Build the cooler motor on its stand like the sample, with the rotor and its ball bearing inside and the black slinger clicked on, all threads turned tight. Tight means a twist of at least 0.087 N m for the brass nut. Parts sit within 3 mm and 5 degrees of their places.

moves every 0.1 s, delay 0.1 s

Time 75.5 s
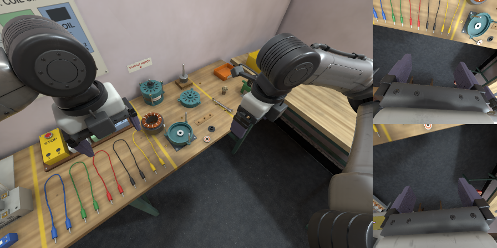C554 R544581312500600500580500560094e622560319 L461568293500600500580500560094e407534233

hold
R500498500 L500498500
R500494500e500494500 L500494500e500494500
R500487500e500487500 L500487500e500487500
R500481500e500480500 L500481500e500480500
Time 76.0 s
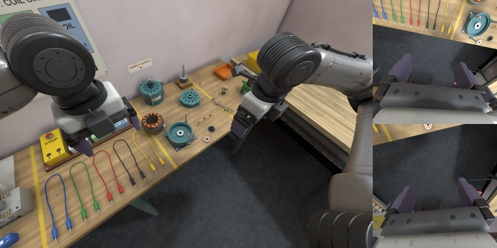C554 R544580312500600500580500560094e622561319 L461568293500600500580500560094e407535233

R500476500e499477500 L500476500e500477500
R500471500e499475501 L500471500e501474500
R500472500e499475501 L500472500e501475500
R500476500e499477500 L500475500e501476500
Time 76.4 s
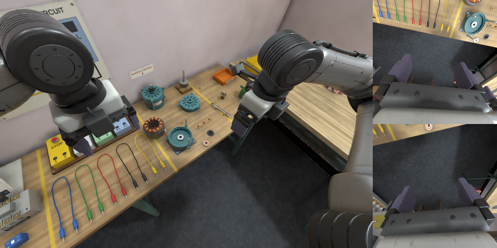C554 R544579312500600500580500560094e621561320 L461566293500600500580500560094e407535233

R500480500e500479500 L500480500e500479500
R500480500e500479500 L500480500e500479500
R500479500e500478500 L500479500e500479500
R500479500e500479500 L500480500e500479500
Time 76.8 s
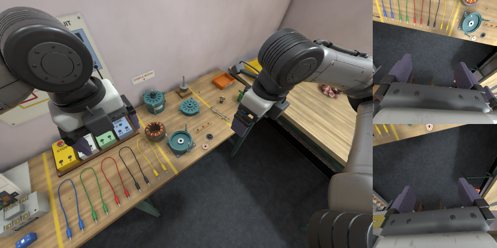C554 R544579312500600500580500560094e621561320 L461566293500600500580500560094e408534233

R500480500e500479500 L500480500e500480500
R500480500e500480500 L500480500e500480500
R500480500e500480500 L500480500e500480500
R500480500e500480500 L500481500e500480501
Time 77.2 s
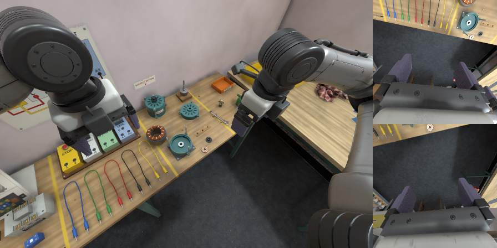C554 R544579312500600500580500560094e621559320 L461566293500600500580500560094e407533233

R500479500e500479500 L500479500e500479501
R500479500e500478500 L500478500e500478500
R500481500e501479500 L500480500e500479500
R500485500e502481499 L500485500e499482501
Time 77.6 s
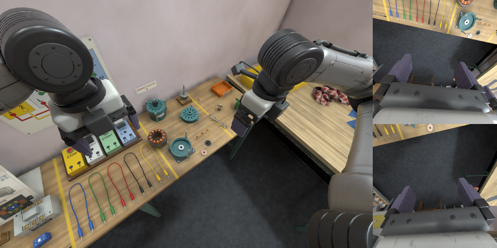C554 R544579312500600500580500560094e621561320 L461567293500600500580500560094e407535233

R500491500e501488499 L500492500e499489501
R500497500
hold
hold
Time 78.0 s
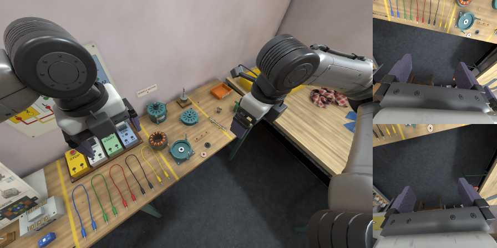C554 R544581312500600500580500560094e622560319 L461569293500600500580500560094e407534233

hold
hold
B500498502
B500492508
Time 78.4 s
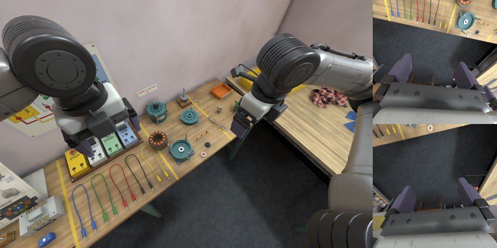C554 R544581312500600500580500560094e622560319 L461568293500600500580500560094e407534233

B500482518
B499472528
B499463537
B498454545
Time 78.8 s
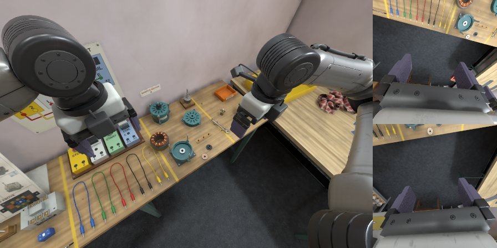C554 R544581312500600500580500560094e622560317 L461568293500600500580500560094e406534234

B496446552
B493440558
B490435563
B486432566
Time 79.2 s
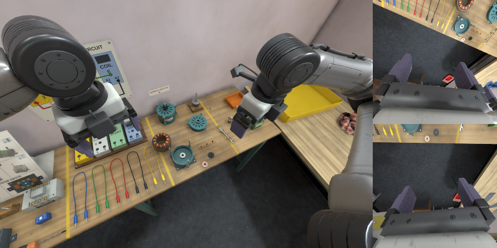C554 R544581312500600500580500560094e621560316 L461568293500600500580500560094e405534234

B483431568
B479430569
B476432569
B474436566
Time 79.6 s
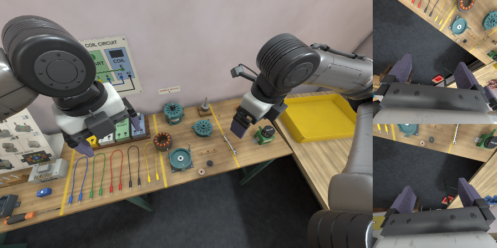C554 R544581312500600500580500560094e622560319 L461568293500600500580500560094e407534233

B473441562
B472448557
B473455552
B476462545
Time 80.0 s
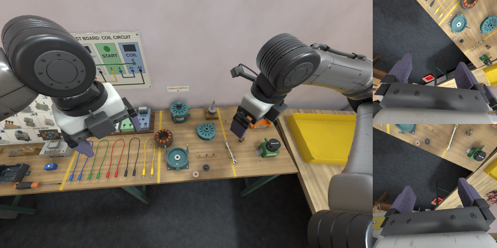C554 R544581312500600500580500560094e622560319 L461568293500600500580500560094e407534233

B479470536
B484479527
B490487517
B495494508
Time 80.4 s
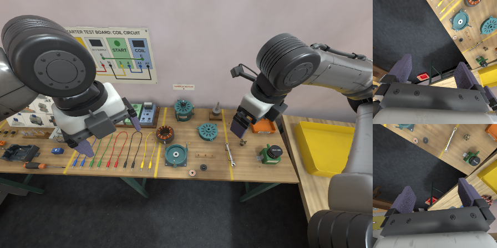C554 R545581312500600500580500560094e621560319 L461568293500600500580500560094e406534234

hold
hold
L500500500
hold
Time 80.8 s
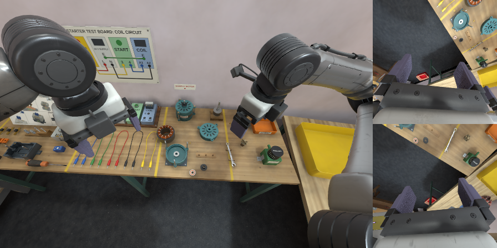C554 R544581312500600500580500560094e622560319 L461568293500600500580500560094e407534233

hold
R487510503500493500460 L488500491
R474521507500486500460 L475500481
R465530509500482500460 L461500471
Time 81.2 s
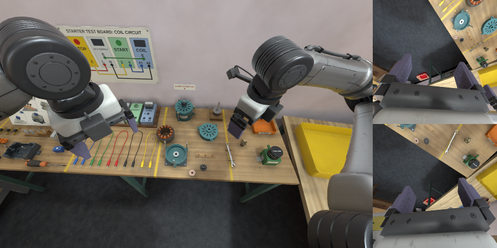C554 R541583313500600500576500565094e620560320 L458568291500600500580500560094e406535232

R464533509500481500500 L456500467
R464534509500481500460 L453500464
R463535510500481501460 L454500465e473506452
R463536510500481501460 L459500469
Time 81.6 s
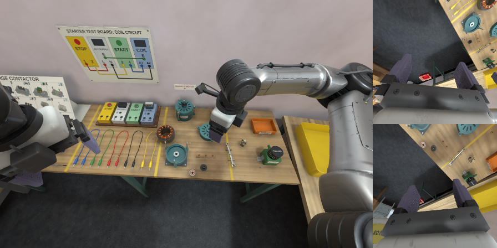C554 R527597316501600500556500583069e608564328 L440568278500600500580500560094e393538216

R464537510500481501460 L468500476
R465537509500481500460e467512512 L482500486
R464537510501481500500e465514510
R464537510501481501500e464517508
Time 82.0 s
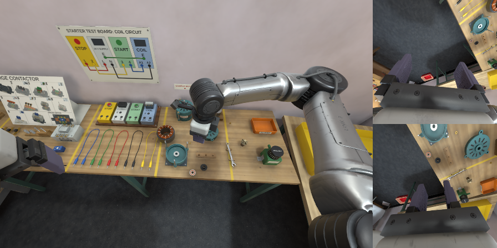C554 R514610320500600499535501594037e594570334 L429568269500600500580500560094e387540202

R463538510500481501500e465519506
R464541510500481501500e466518505
R464540510501481501500
R464541510501481500500
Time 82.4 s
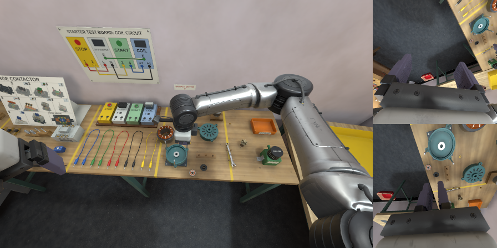C554 R497629324500600499505501600015e579577337 L429569269500600500580500560094e387540202

R464541510500481500500
R465542510500482500500
R466543510500482501500
R467544509500483501500 L500500500
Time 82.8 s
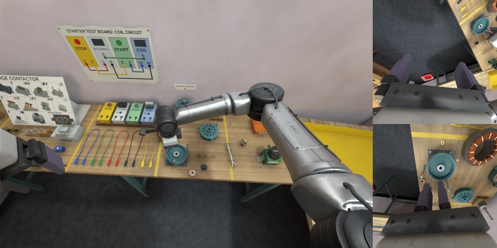C554 R482646328500600499479501598015e564585337 L429568269500600500580500560094e387540202

R469544509500483501500
R471544508501485501500e467519490
R475544507501487501500
R481540506501490500500
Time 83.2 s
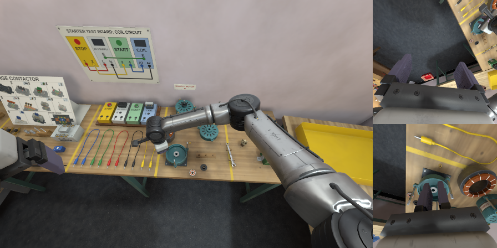C554 R470664332500600500457500590015e550594333 L429568269500600500580500560094e387540202

R489535504500494500500
R495526503
R499520502
R500516501
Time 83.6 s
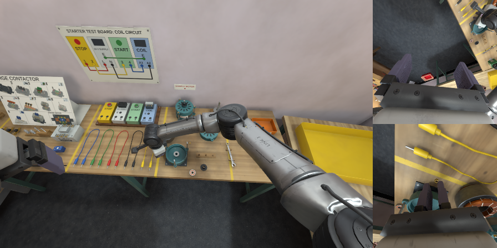C554 R465677333500600499450501586015e542602329 L429568269500600500580500560094e387540202

R500515500
R500509500
hold
hold
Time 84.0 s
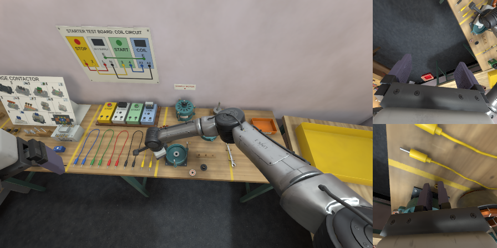C554 R466683333500600499450501587015e541605327 L429568269500600500580500560094e387540202

hold
R500500500
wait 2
R499507501
R499513501
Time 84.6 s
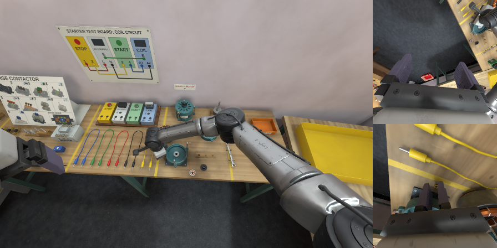C554 R466682333500600500450500587015e541605327 L429568269500600500580500560094e387540202

R499515500
R500512500
R501507500
hold
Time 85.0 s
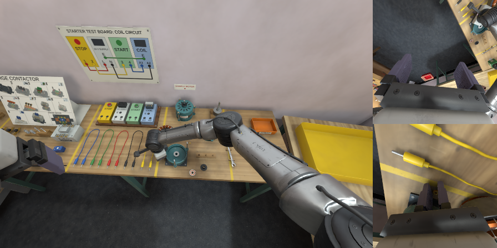C554 R465688333500600499450500587015e539608325 L429568269500600500580500560094e387540202

hold
R499500500500500500484
hold
hold
hold
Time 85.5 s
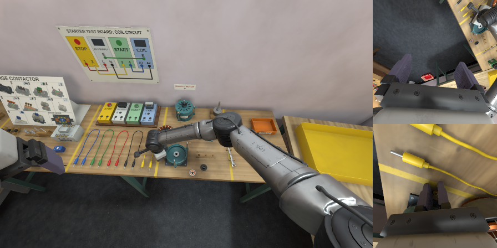C554 R465688333500600499450500587015e539608325 L429568269500600500580500560094e387540202

hold
hold
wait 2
R500487500e504490505
R499474500500497500500e504483509
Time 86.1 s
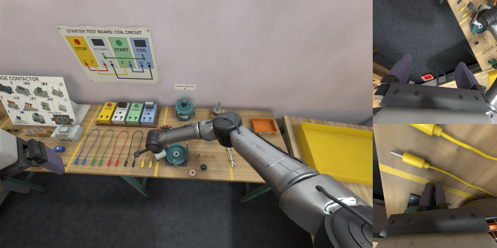C554 R465688333500600499450500587009e539608325 L429568269500600500580500560094e387540202

R493469498500484500500e499481508
R487475492500470500500e492484504
R487484482500460500500
R493491477500457500500
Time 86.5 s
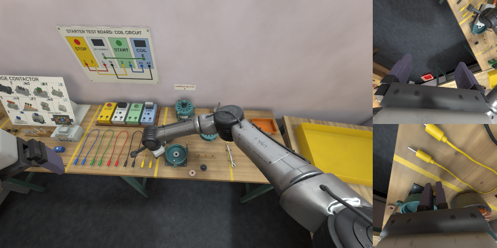C554 R462678332500600500433500574009e539602328 L429568269500600500580500560094e387540202

R499498474500456500500
R502503471500457500500
R506512469500459500500
R509520469499464499500e498505497
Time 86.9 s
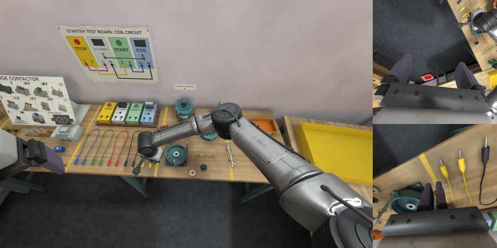C554 R461676323500600500404500529009e537600328 L429568269500600500580500560094e387540202

R511524477499476499500
R508522487500489500500
R505518496500497500500
R502514499
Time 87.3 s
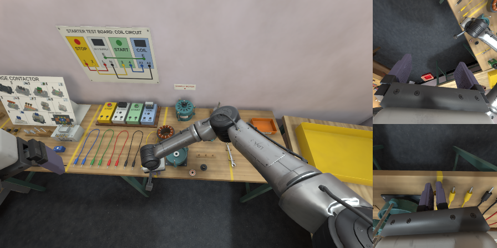C554 R465685312501600499401501485009e537603327 L429568269500600500580500560094e387540202

R500508500
hold
hold
hold
hold
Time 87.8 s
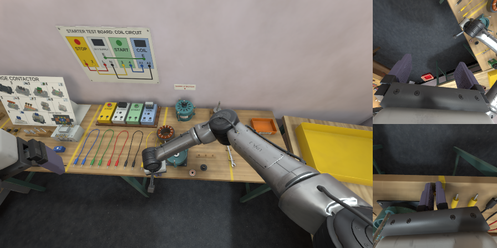C554 R465688311501600499401501485009e536605326 L429568269500600500580500560094e387540202

hold
hold
R500500500500500500511
hold
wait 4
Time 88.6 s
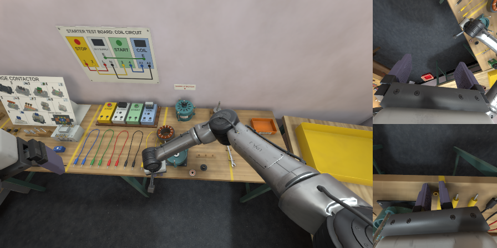C554 R465688311501600499401501485020e536605326 L429568269500600500580500560094e387540202

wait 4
R500496500
R500489500500500500540
R500472503500500500540
R500457507500500500540
R501451515500500500540
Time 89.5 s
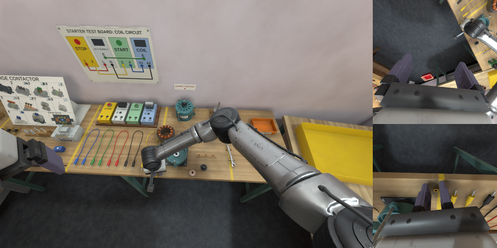C554 R465683312501600499401501485026e537603327 L429568269500600500580500560094e387540202

R502455523500501500540e511471513
R504465534500501500540
R505476544500502500540
R506489550500502500532
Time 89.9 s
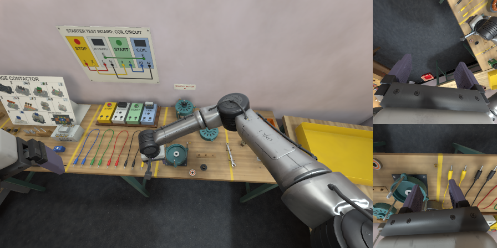C554 R466665321500600500401500485062e542591332 L429568269500600500580500560094e387540202

R506499552500502500500
R506508551
R506512551500502501500
R505514549501502501500
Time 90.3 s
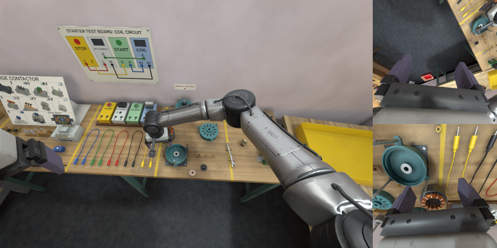C554 R468663342501600499401501488094e545590333 L429568269500600500580500560094e387540202

R506514547501502500500
R504509539
R503503531e490500496
R502500518
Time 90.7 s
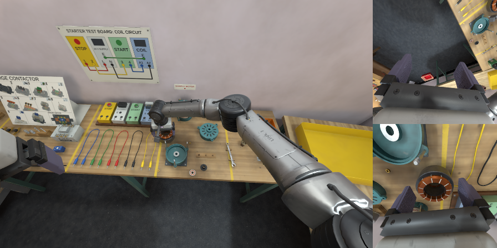C554 R471668361500600499400500491094e542594332 L429568269500600500580500560094e387540202

R501499507501501500500
hold
hold
hold
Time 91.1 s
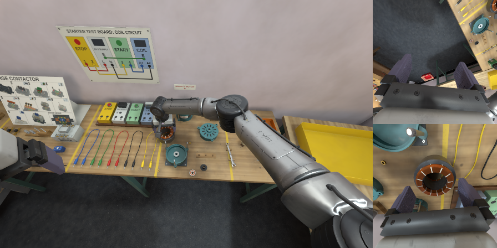C554 R471668365500600500400500491094e540593331 L429568269500600500580500560094e387540202

hold
hold
R500506500
R500511501
R500514500
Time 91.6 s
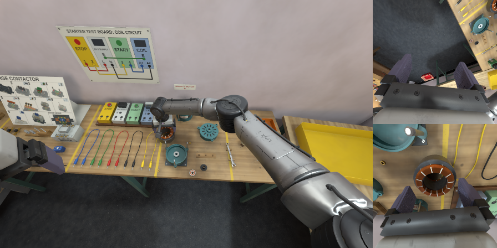C554 R471670365500600500400500491094e540594331 L429568269500600500580500560094e387540202

R499512500
R499511500
R499510500
hold
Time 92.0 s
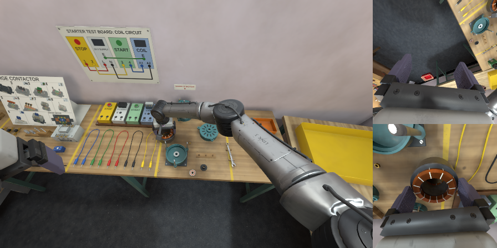C554 R471675365500600500400500491094e538597329 L429568269500600500580500560094e387540202

R501502500
hold
R500500500500500500460
R500500500500500500460
R500500500500500500460
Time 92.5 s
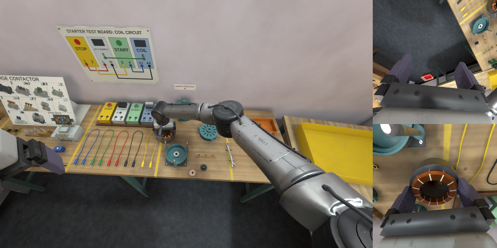C554 R471675365500600500400500491094e537598329 L429568269500600500580500560094e387540202

R500500500500500500460
R500500500500500500490
R500500500500500500490
R500500500500500500490
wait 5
R500493500
R500484500
